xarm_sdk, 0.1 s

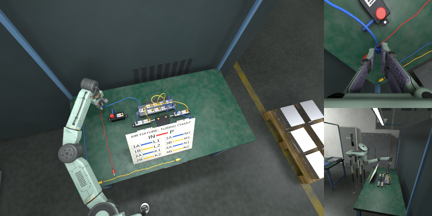R 868 -42 146, 0 2 -100, -76 65 1, 12. Base. Camera 294 -225 1189, 39 -19 -90, -28 -96 8
arm.set_servo_cartesian([867.6, -42.1, 146.3, 179.3, 1.0, -130.8])
arm.set_gripper_position(83)
base.move(0.0, 0.0, 0.0)

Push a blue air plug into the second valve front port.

arm.set_servo_cartesian([851.5, -84.3, 158.7, 182.7, -7.7, -127.5])
arm.set_gripper_position(0)
base.move(-0.2, -0.1, 0.0)
